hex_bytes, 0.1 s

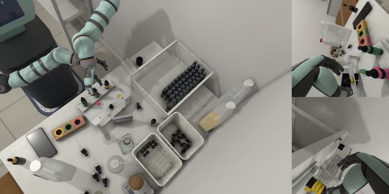R -149 852 483, 68 30 -67, 70 0 71, 54, tips 12 6 104, 20 73 105, 6 72 106. L -137 774 354, 45 88 -16, 19 8 98, 40, tips 12 -13 105, 20 -66 105, 5 -66 105. Base. Camera 928, 9 92 38, 100 -9 0

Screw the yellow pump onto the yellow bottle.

8008008008008008005538008008008008008008008008007A77B28407C48BF7867FF800800800800800800800800800800800800
